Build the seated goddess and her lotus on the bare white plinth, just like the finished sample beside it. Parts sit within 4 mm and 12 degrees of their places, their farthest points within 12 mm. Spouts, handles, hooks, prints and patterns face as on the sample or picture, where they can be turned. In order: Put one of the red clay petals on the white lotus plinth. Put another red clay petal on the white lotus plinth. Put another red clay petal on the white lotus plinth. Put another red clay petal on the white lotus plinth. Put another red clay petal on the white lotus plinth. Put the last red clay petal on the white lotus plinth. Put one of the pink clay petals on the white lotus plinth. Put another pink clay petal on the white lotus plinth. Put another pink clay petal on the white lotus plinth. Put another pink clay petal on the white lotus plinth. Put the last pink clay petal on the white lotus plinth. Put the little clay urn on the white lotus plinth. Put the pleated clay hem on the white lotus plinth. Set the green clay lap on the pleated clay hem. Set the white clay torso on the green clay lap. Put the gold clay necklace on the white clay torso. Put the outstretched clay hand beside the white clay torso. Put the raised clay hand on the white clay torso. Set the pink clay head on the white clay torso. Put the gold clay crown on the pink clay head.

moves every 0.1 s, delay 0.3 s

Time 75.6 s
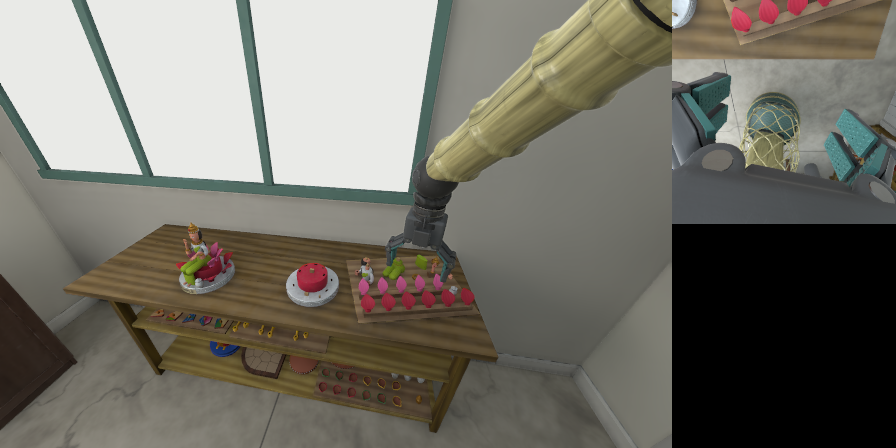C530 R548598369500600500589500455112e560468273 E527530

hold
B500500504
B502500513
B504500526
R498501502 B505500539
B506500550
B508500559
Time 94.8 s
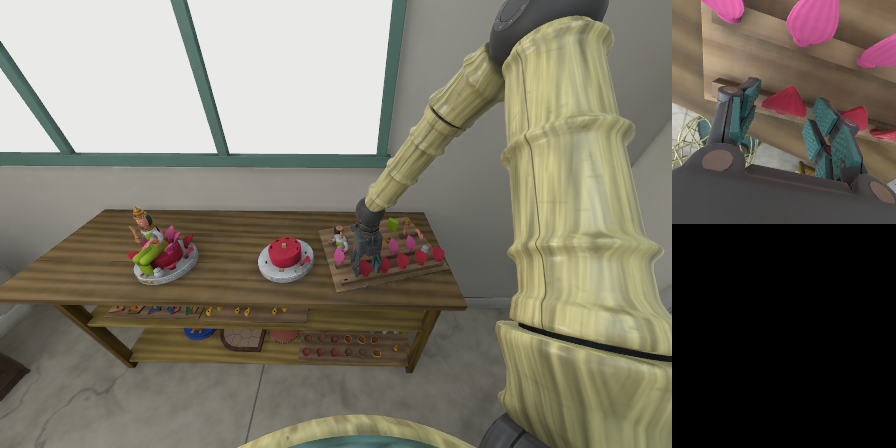C538 R524660398501600497597500523062e566499355 E481538

hold
hold
hold
hold
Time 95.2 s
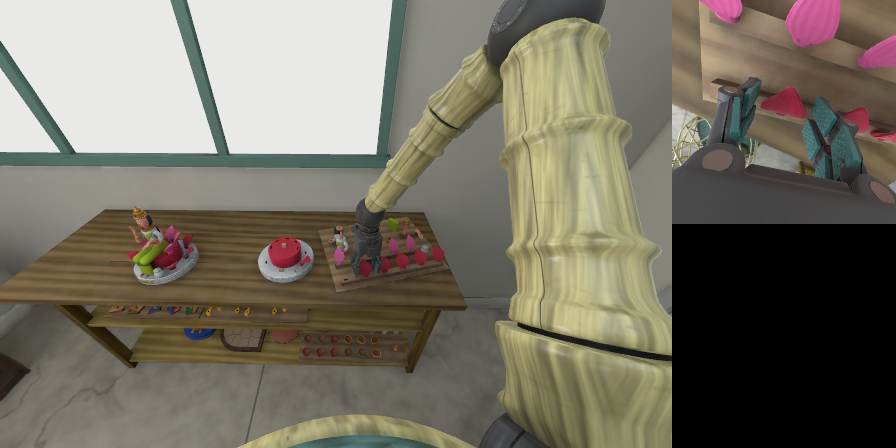C538 R524660398501600497597500523047e566499355 E481538

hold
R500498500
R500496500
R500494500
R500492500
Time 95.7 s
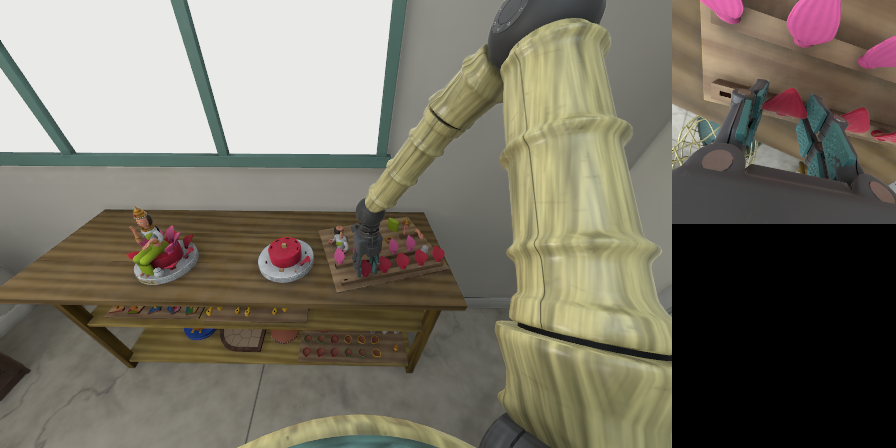C538 R524660398500600497597500523045e567499355 E481538

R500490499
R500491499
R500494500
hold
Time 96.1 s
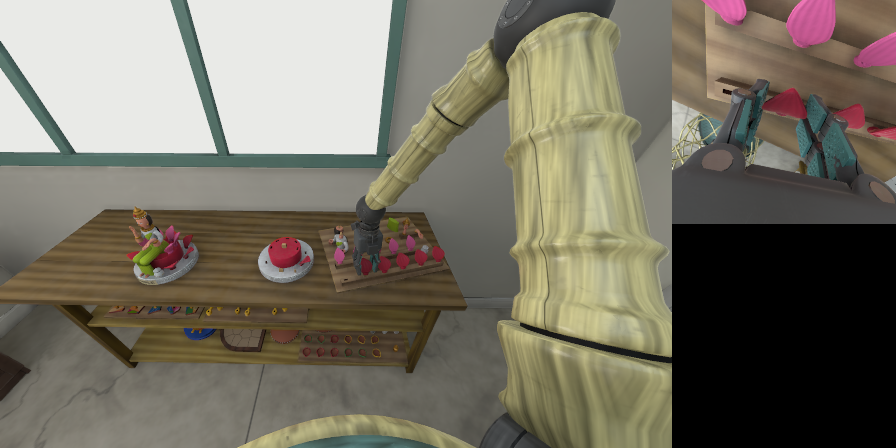C538 R524658398500600497597500523045e567498354 E481538

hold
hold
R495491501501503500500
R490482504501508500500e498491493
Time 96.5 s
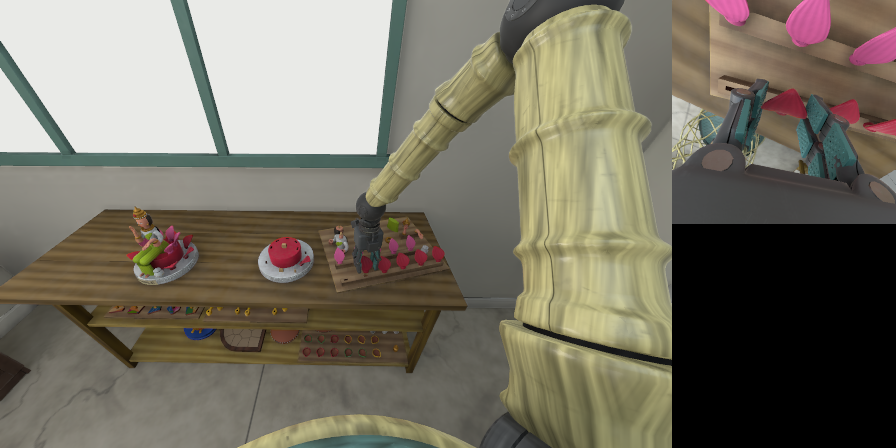C538 R524656398501600497597500523046e568496353 E481538

R480481509500516500500
R472486514500524500500
R466489518500528500500
R463490519501530500500
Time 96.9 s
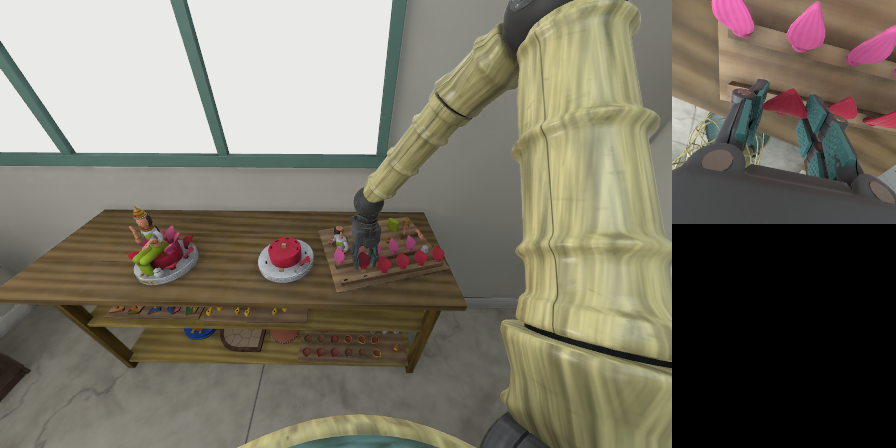C538 R522651400500600498599500514045e567494351 E481538

R463490518501531500500
R463490519501531500500
R463495520501531499500e457504499
R463501519501531499500
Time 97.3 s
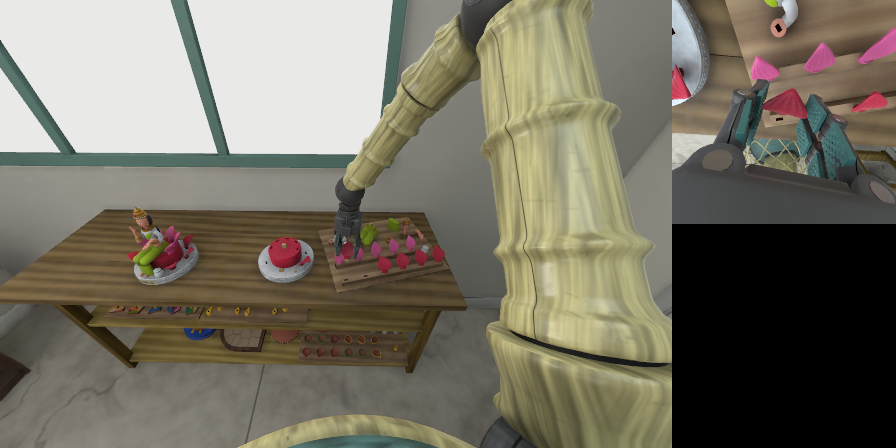C538 R505646408499600498594500466045e548492351 E481538

R463504519501531500500
R464504519501531500500
R467506517501528499500
R470506515501525499500
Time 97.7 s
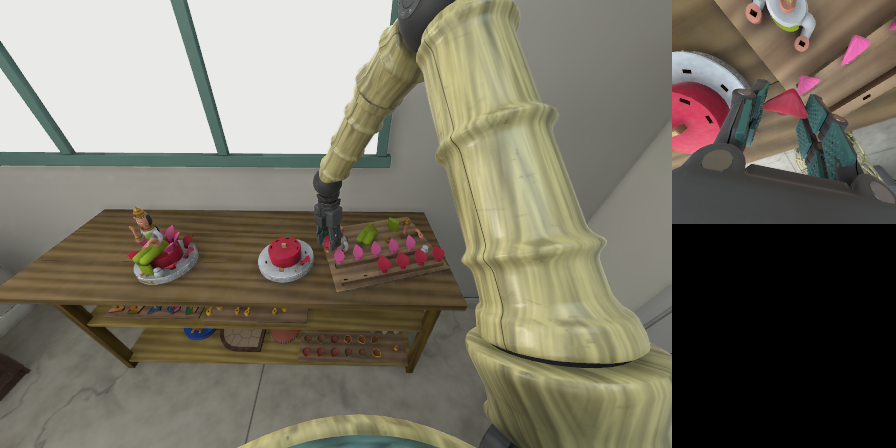C538 R490645415500600499572500431045e533494350 E481538

R477508511501519500500
R484510508501513500500
R491513505501508500500
R495513503500505500500
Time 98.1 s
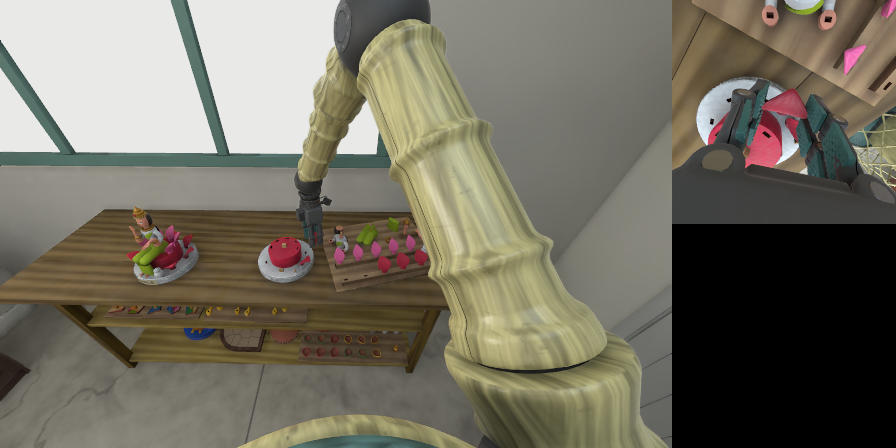C538 R476648423500600500536500407045e511501350 E481538

R498511500
R500507500
R500503500
R500501500
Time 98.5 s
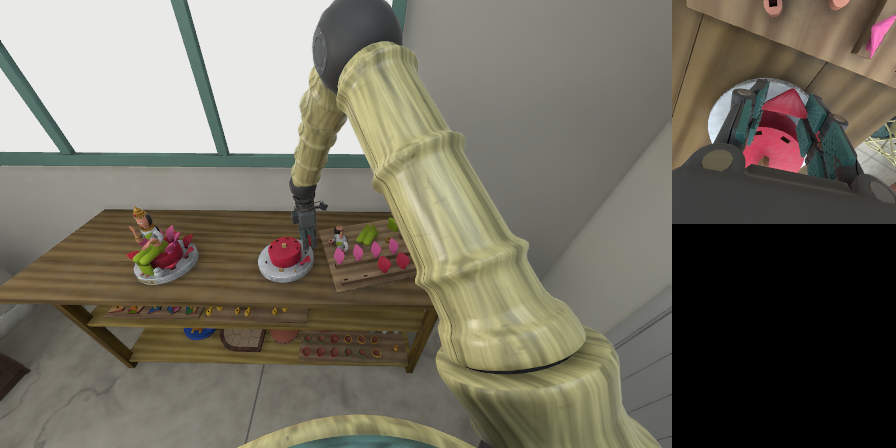C538 R473653424501600500528500404045e507505352 E481538

hold
hold
R500500500500501500500e504499502
R499502500500502502500e506500503
R497503500500502503500e506502504
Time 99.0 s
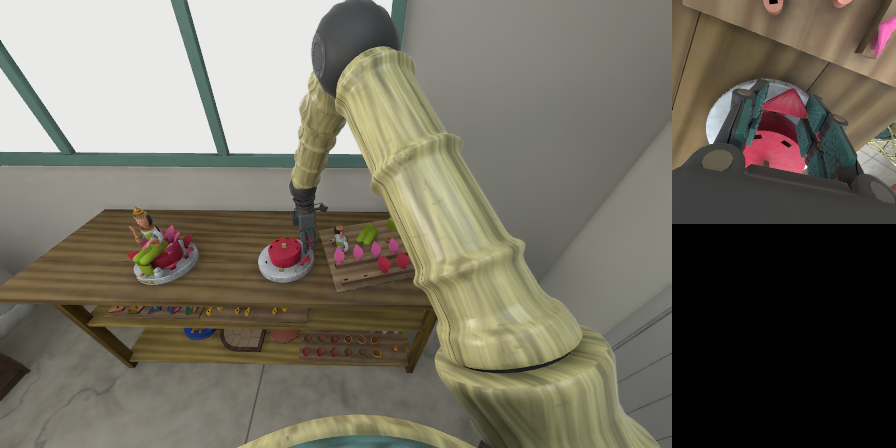C538 R472654425500600500528500404045e506507353 E481538

R496504500500501503500e506503504
R497504500e503503503
R499505500e501503503
R500506500e500503503
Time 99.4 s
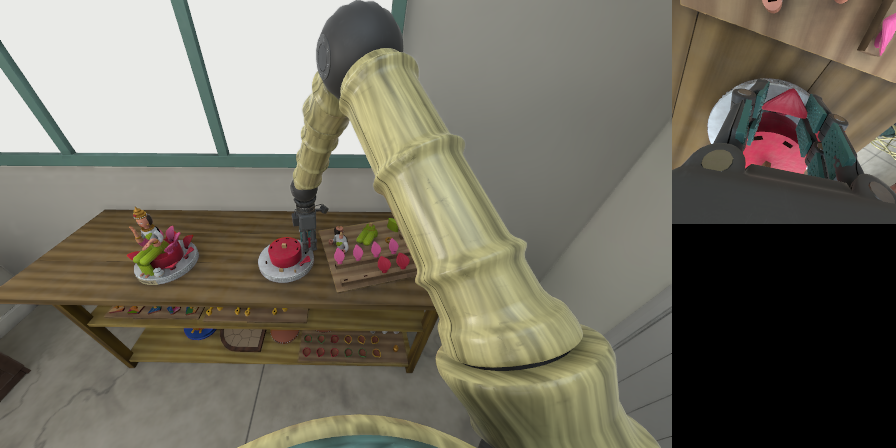C538 R472655425498600500525500403045e509508354 E481538

R500506500e499503502
R500507500e498504502
R500507500e498504502
R500508500e498505502
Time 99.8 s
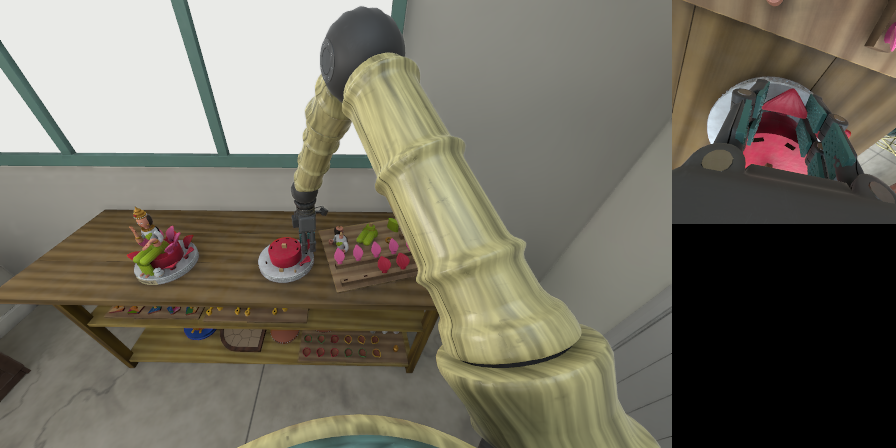C538 R471658425497600500525501403045e509509355 E481538

R501510500e498506502
R501510500e497506502
R500510500e497506503
R500510500e497506503
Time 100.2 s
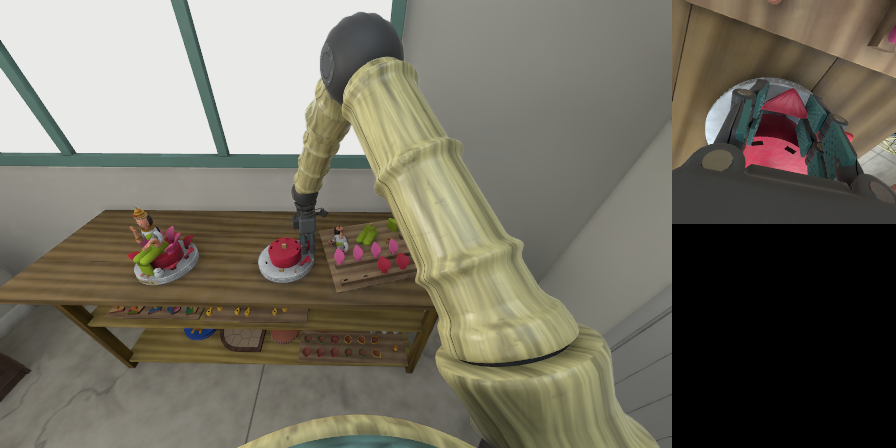C538 R471659425496600500525501403045e509510356 E481538

R500500500500500500500
hold
hold
hold
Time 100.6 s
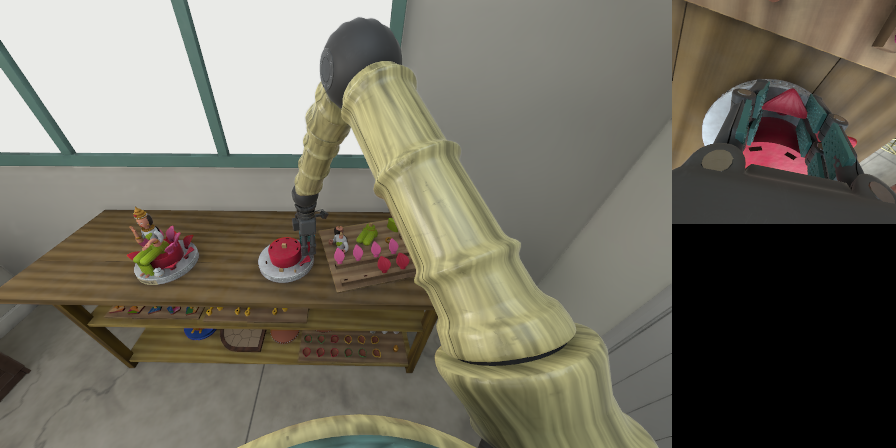C538 R471661425496600500525501403045e508511357 E481538

hold
hold
R500500500500500500511
R500500500501501499500
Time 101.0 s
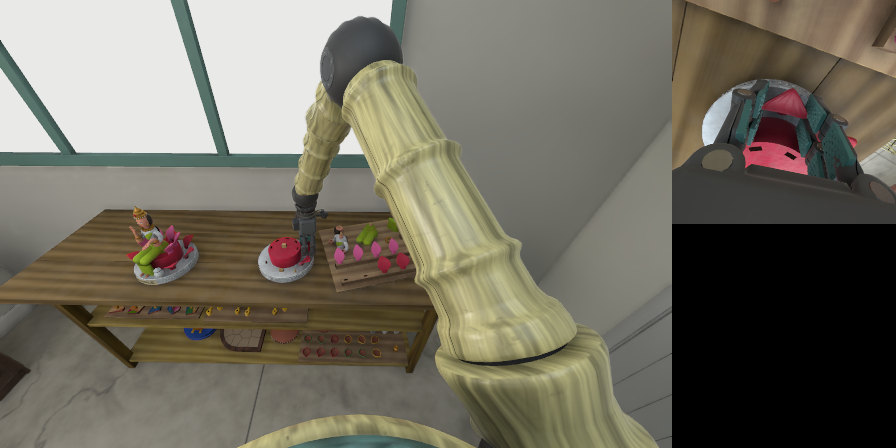C538 R471661425496600500526501403045e509511357 E481538

hold
R500500499500500500500
hold
R500492500
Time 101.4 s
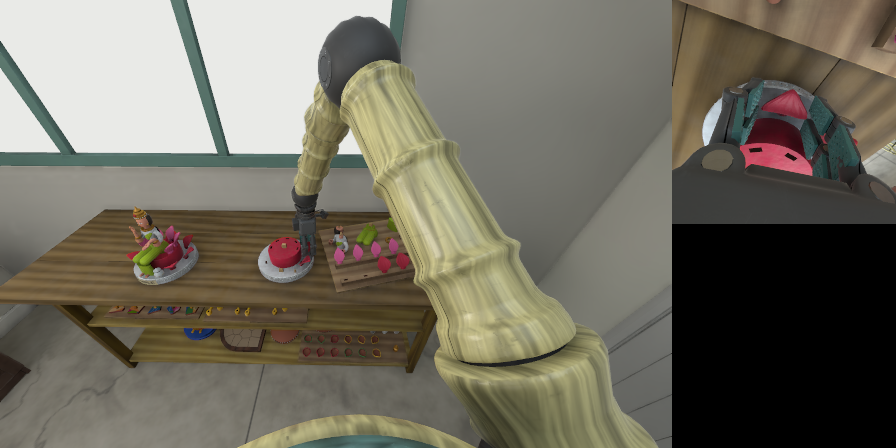C538 R471661425497600501525501403056e508511356 E481538

R500480500500499500506
R508471496500494500500
R520468493500488500500
R533477489500480500500
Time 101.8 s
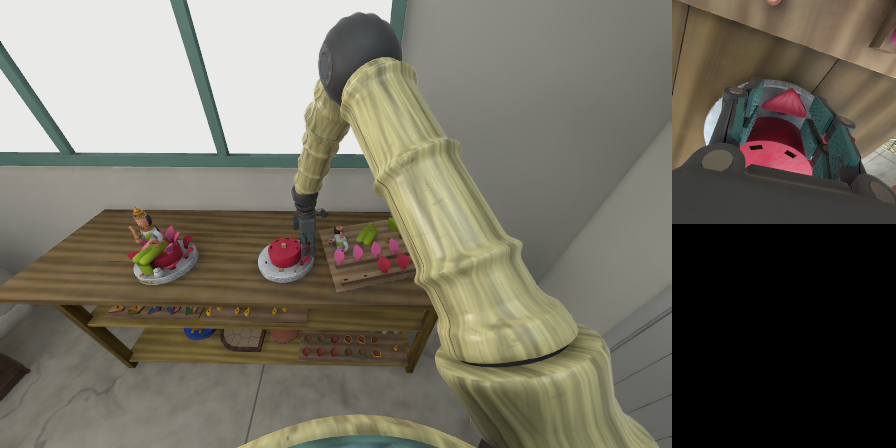C538 R471658425497600500525501403056e508510355 E481538

R543489486499473500500
R547497485499470500500
R548499485500469500500e555491503
R548500484500469500500
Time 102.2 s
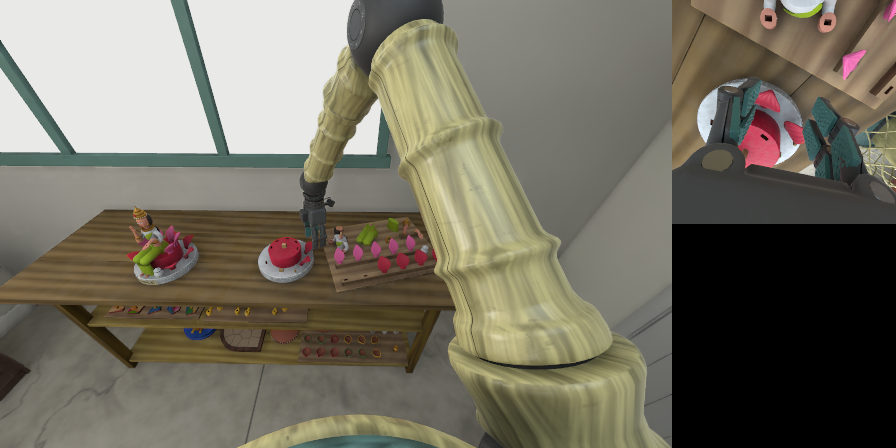C538 R482647421497600500547502412062e518500352 E481538

R548500484499469500500
R548500484499469499500
R548500484500470499500
R547500484500470500500
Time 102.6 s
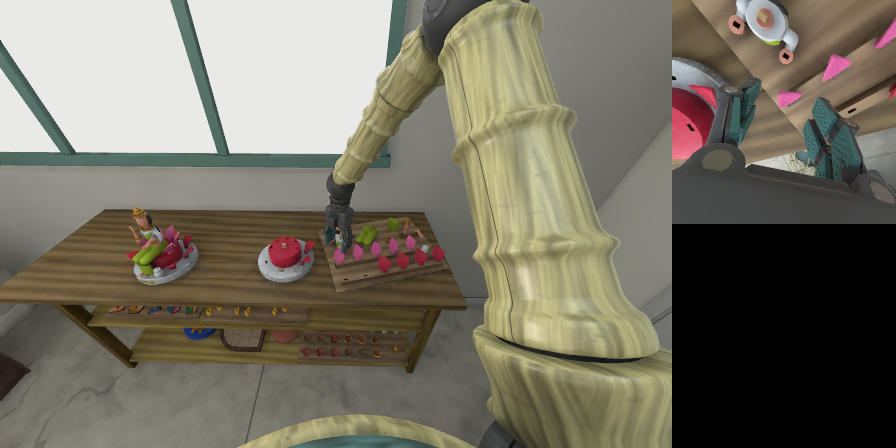C538 R503647415497600499582502443062e541495353 E481538

R545500485500471500500e551500493
R541501487499474499500e546502493
R536501488500477499500e539502492
R527502490500482499500
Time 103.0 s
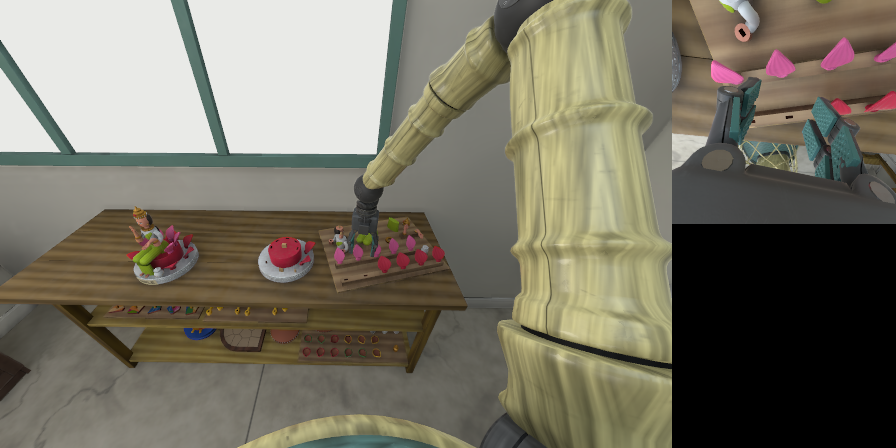C538 R527647407498600498600501491062e569493350 E481538

R519502493500487499500
R513504496500492499500
R508504498500495500500
R504503499
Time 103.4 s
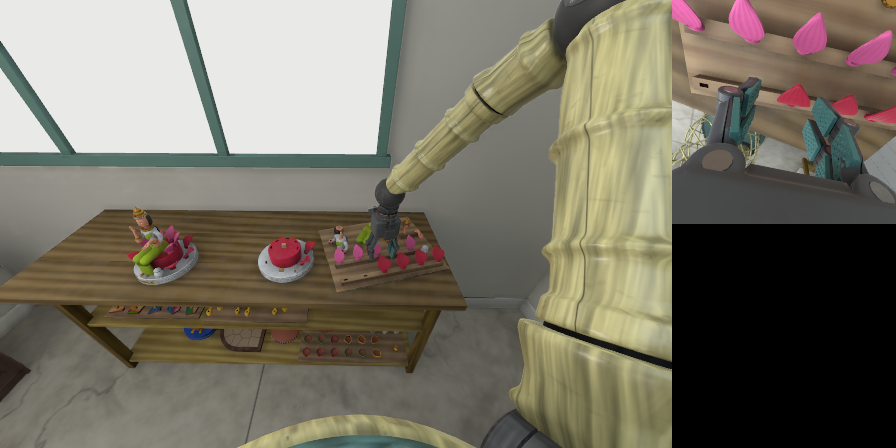C538 R538648403500600498598501517062e581494347 E481538

hold
hold
hold
hold
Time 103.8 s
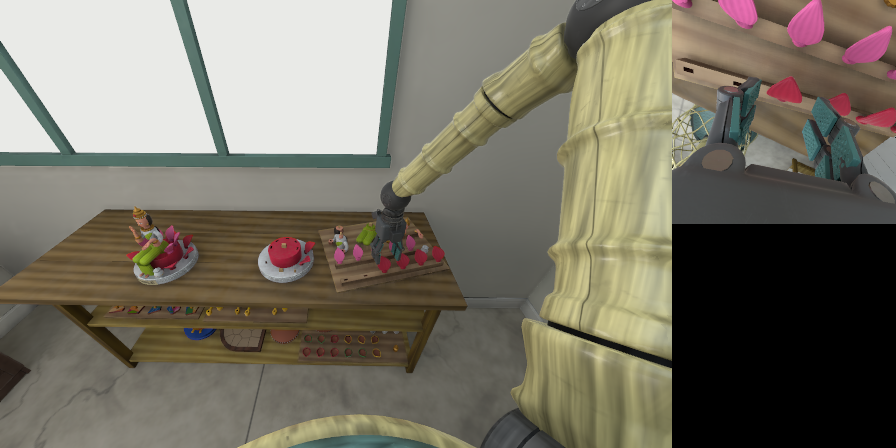C538 R542649402500600498597501524062e585495347 E481538

R500507499
R500516499
R500520500499500499500
R500519500
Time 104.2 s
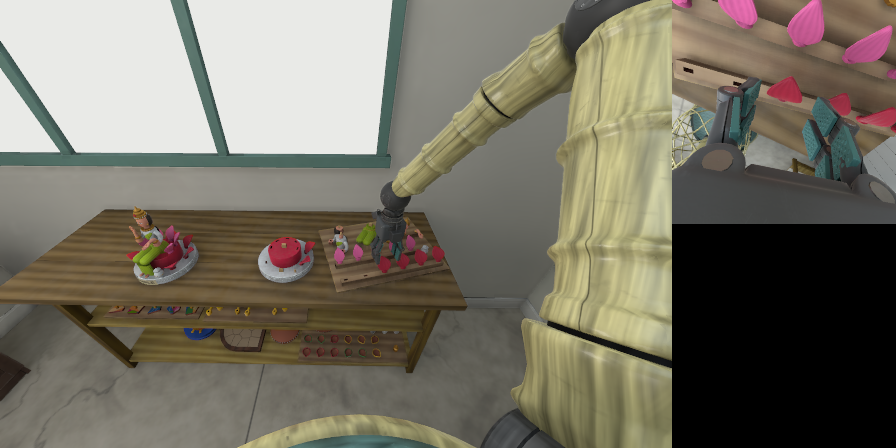C538 R542650403500600498597501524062e585496348 E481538

R499516499
R500511499
R500505499
hold
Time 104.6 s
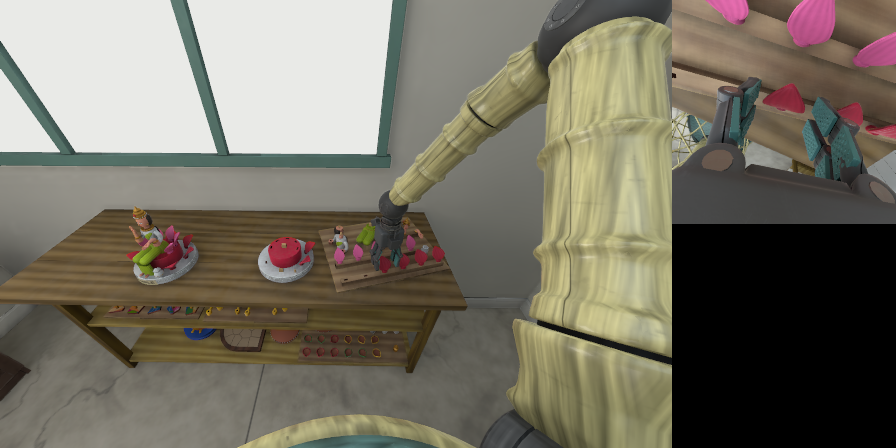C538 R542658402501600497597500524062e582499351 E481538

hold
R499500500500501500473
hold
hold
hold
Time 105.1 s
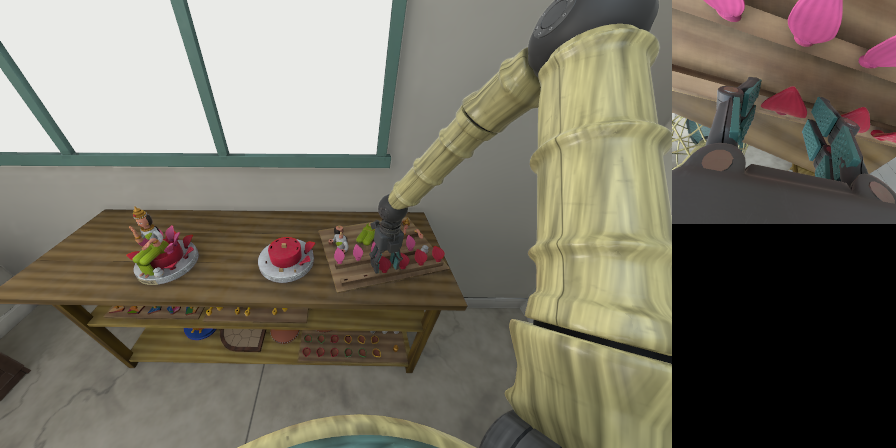C538 R542660402501600497597500524062e580501353 E481538

hold
R500499500
hold
hold
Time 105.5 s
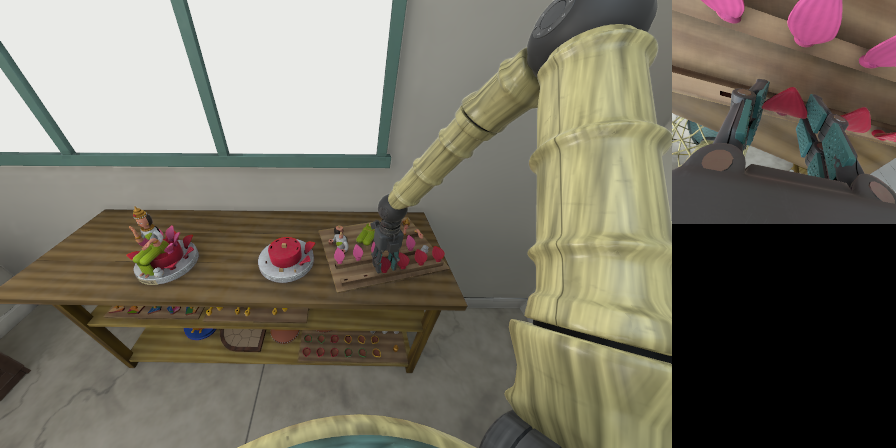C538 R542660402501600497597500523045e580501353 E481538

R500498500
R500496500
R500493500
R500491500e506496495
R500491500
R500491499
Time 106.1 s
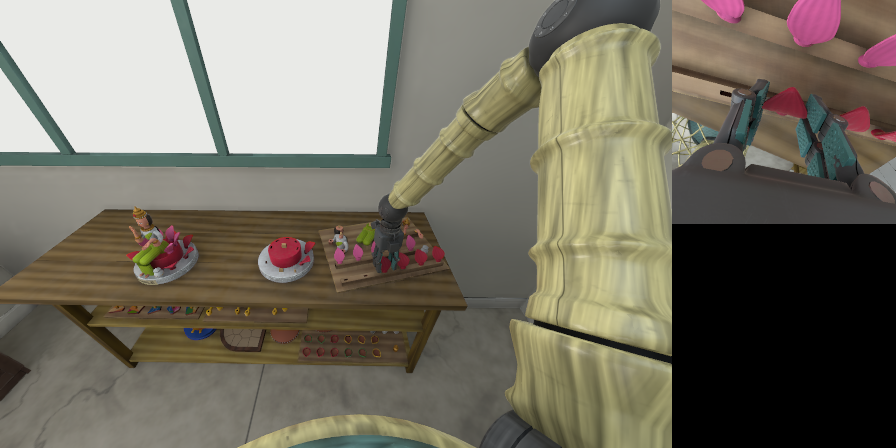C538 R542660402501600496597500523045e581501353 E481538

hold
R499498500
hold
hold
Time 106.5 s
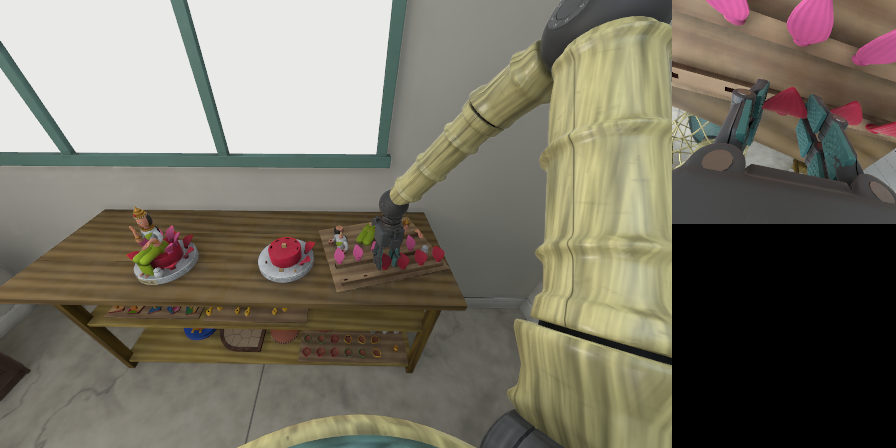C538 R542655402501600497597500523045e583498351 E481538

R494489502501501500500
R486479506501503500500
R471476513500507500500
R457480519500511500500
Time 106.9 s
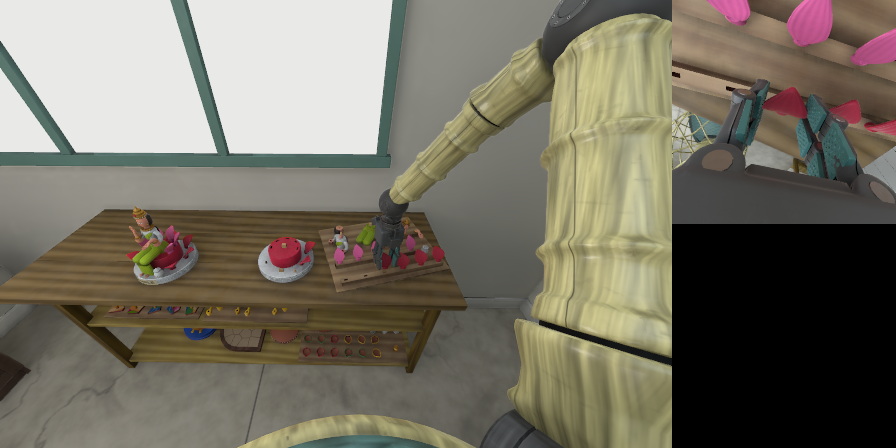C538 R542655402501600497597500523045e583499351 E481538

R447482524501513500500e463498508
R443483526501514500500
R442483526501515500500
R441486527501515500500
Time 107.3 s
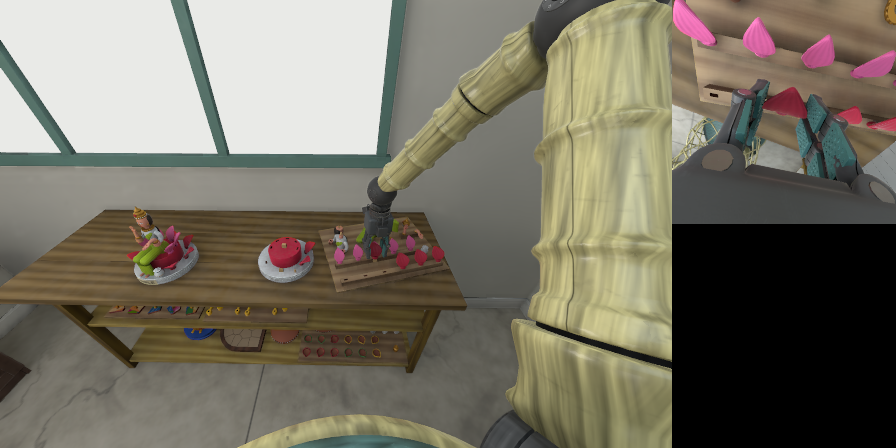C538 R530646408500600497599500513044e574495350 E481538

R440492528501515501500
R440500527501515501500e453516512
R441505527502515500500e451521512
R442507527502515500500
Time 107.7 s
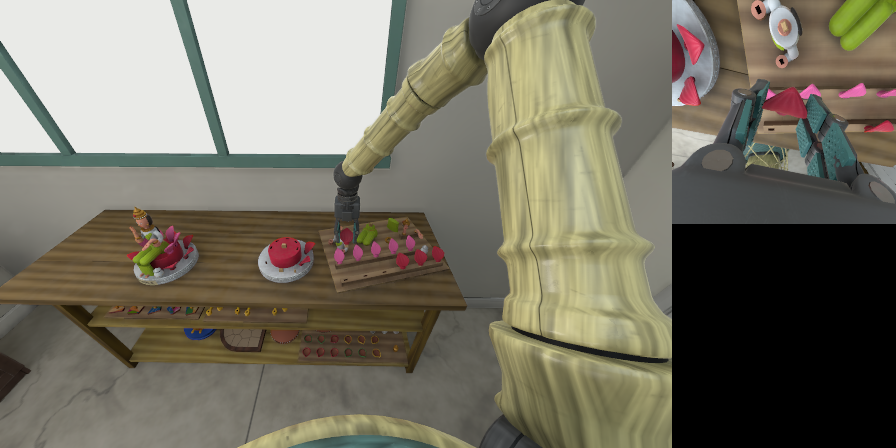C538 R501639421501600498599499488044e549497355 E481538

R446511525501513500500
R454515522501511500500
R467519516502509500500
R480520510502506501500
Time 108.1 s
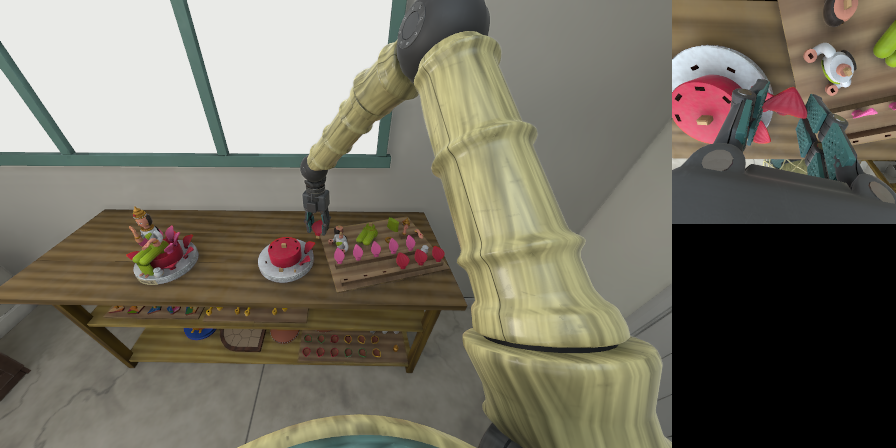C538 R479641431500600499595499468044e533504359 E481538

R490518505501503501500
R496515503
R499512502
R500509501
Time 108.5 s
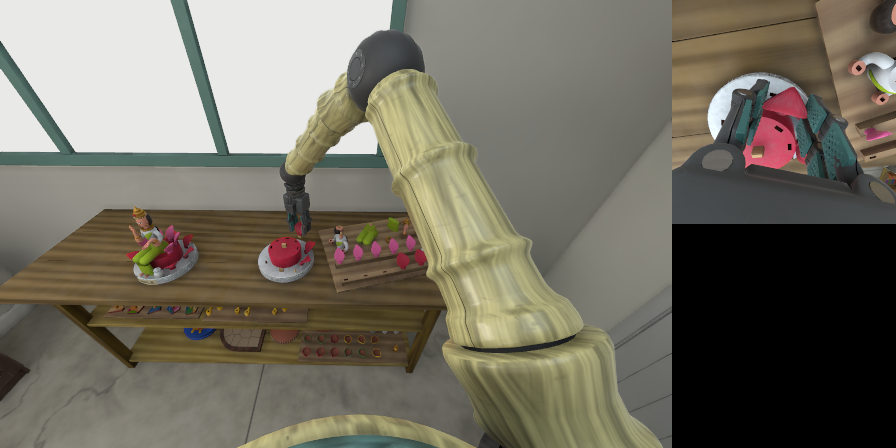C538 R463648438500600500590500456044e518515362 E481538

R500504500
hold
hold
hold
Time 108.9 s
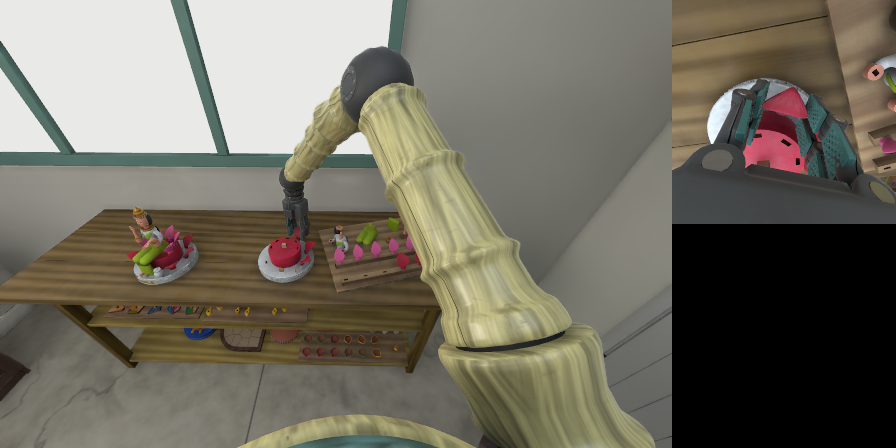C538 R461654439500600500589500455044e516519364 E481538

R500500500500501500500
R499501499501501500500
R498503497501501501500
R497503496501501502500
R498504497
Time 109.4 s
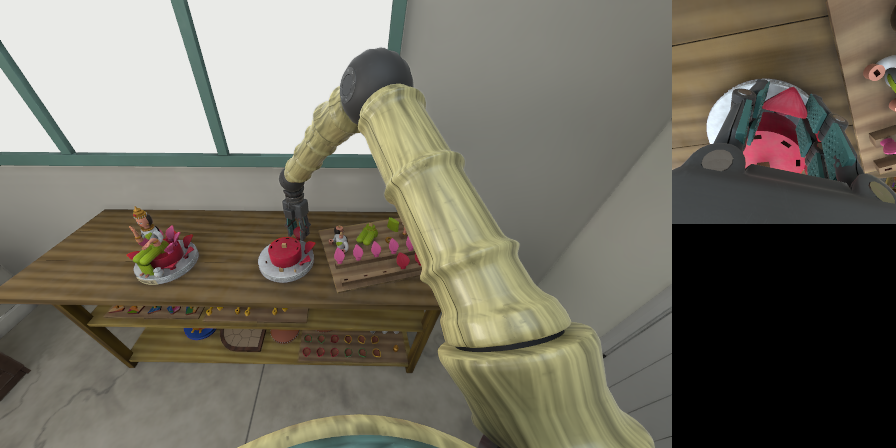C538 R461654439500600500589500454044e516519364 E481538

R499505499
R499506500
R500505500
R500506500
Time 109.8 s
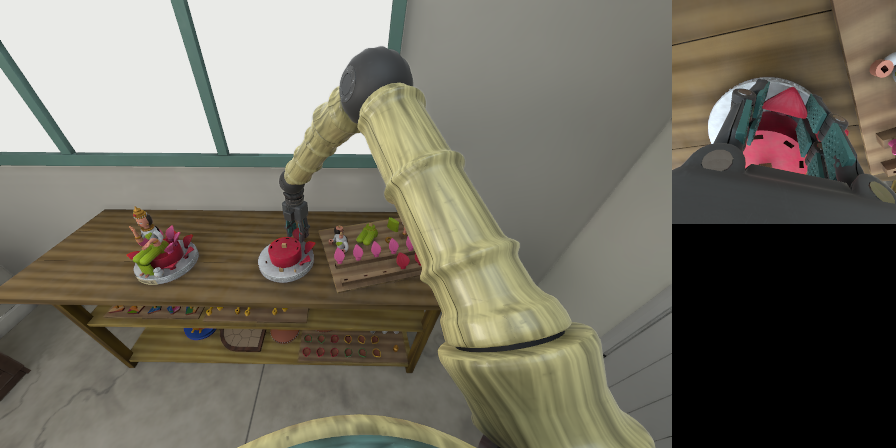C538 R460656438498600501588503453044e515520364 E481538

R500508500
R500509500
R500510500
R501510500
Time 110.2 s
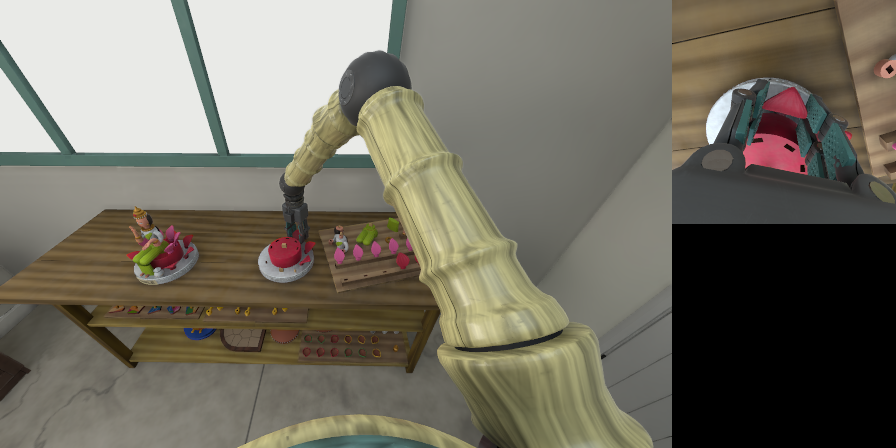C538 R460658438498600501588503453044e515521365 E481538

R501510500e501505503
R500510500e500506503
R500511500e497507503
R500500500500500500500
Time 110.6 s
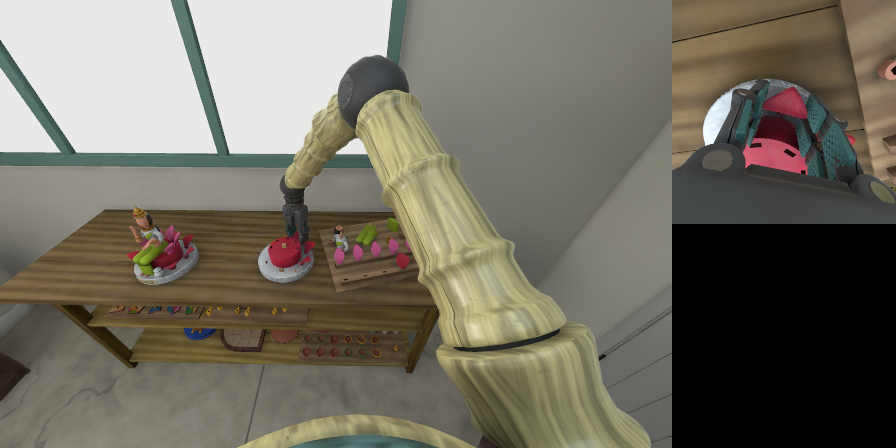C538 R460660438497600501588503453044e515522366 E481538

hold
hold
hold
hold
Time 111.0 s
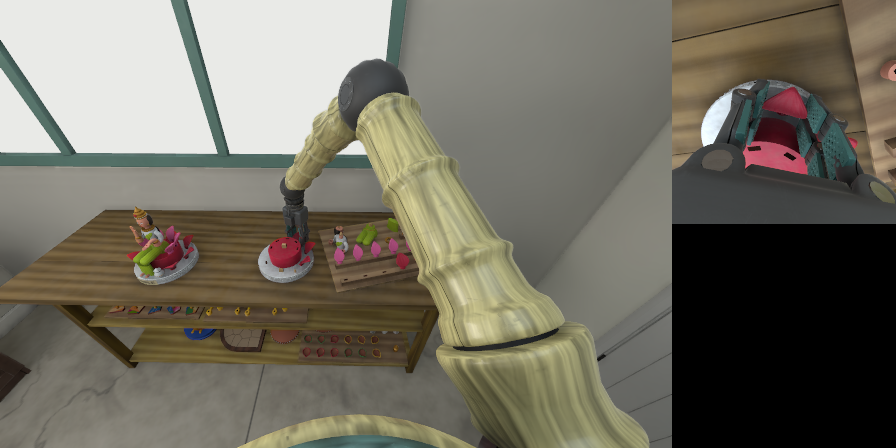C538 R460661438498600501588503453044e515523366 E481538

hold
R500500500500500500511
hold
hold
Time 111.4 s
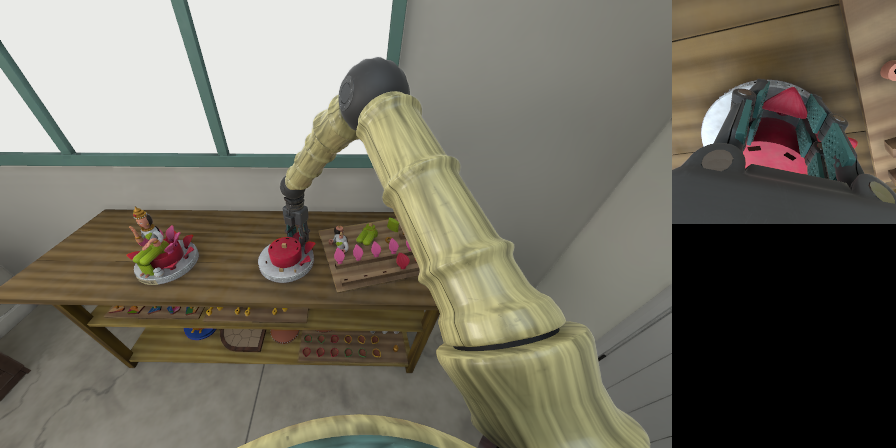C538 R460661438497600501588503453044e515522366 E481538

hold
R500499500
R500490499
R502479499501500500506
R512470496500497500500
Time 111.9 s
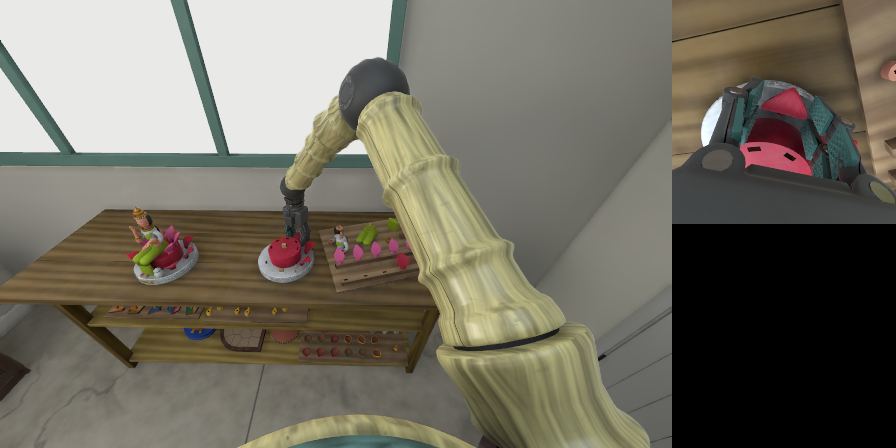C538 R460661438497600501588503453056e515522366 E481538

R525469491499494500500
R541478487499492500500
R554491483499489500500e545477495
R559498481499488499500e550482496
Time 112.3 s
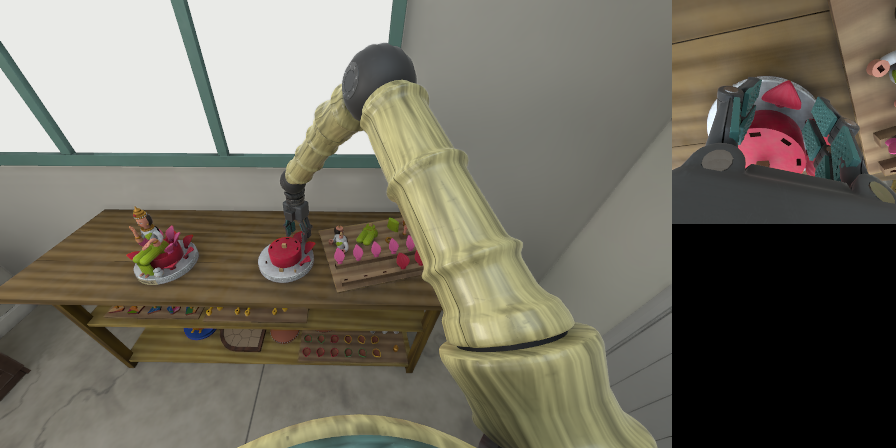C538 R463653437498600502589503455062e518516363 E481538

R560499481499487499500e550484495
R560499480499487499500
R559499480499487500500
R559500480499487500500
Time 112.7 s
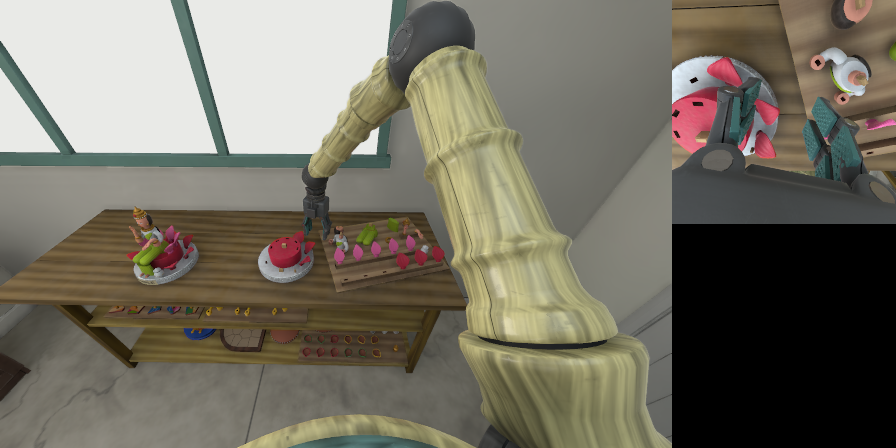C538 R484647430498600501595502469062e536506360 E481538

R560500482499488499500e549492490
R559500481499488499500e548494489
R559500481499487499500e548495487
R558500481499488499500e546496485
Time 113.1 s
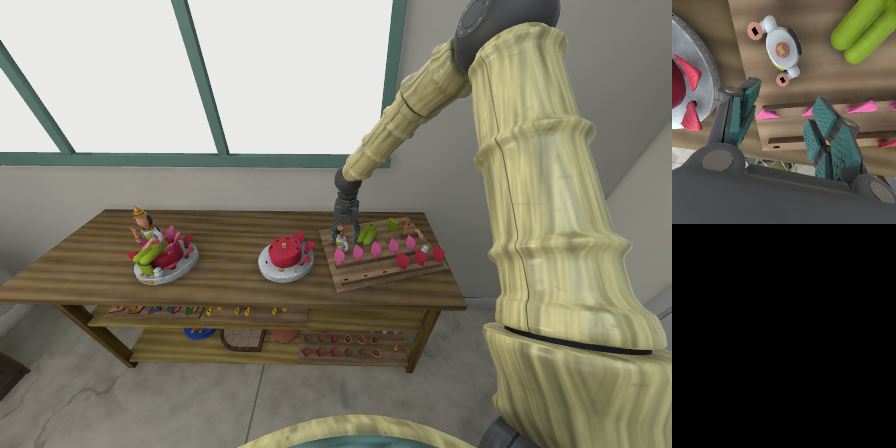C538 R510647422498600500599502488062e558500357 E481538

R556500482499488498500e544498484
R549501484499489498500
R541501487499492499500
R531502490500494499500
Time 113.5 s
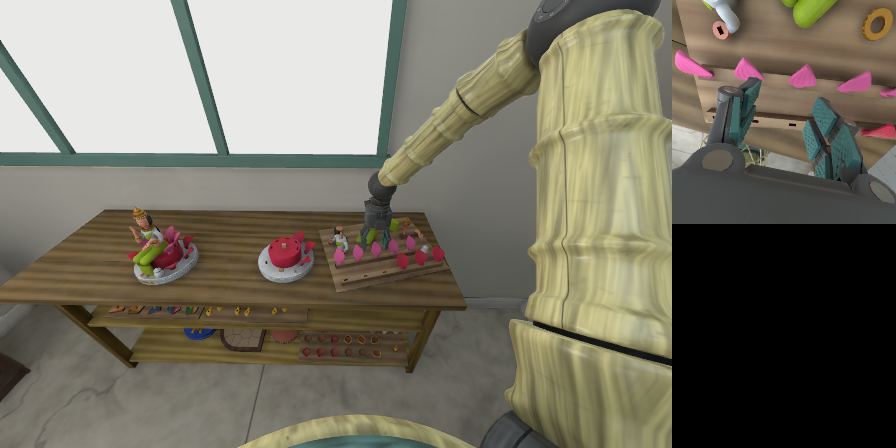C538 R536647414499600499600502507062e580497351 E481538

R522503493500495499500
R514504496
R509504497499498499500
hold
